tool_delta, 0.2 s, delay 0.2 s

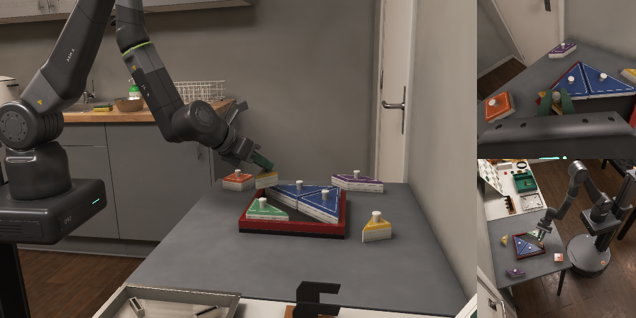R 54 272 991, 70 59 41, 51 0 -86, 17. Base. Camera 387, -1 25 97, 100 5 0

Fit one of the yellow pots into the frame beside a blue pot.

R491499505500500500483 B500500500
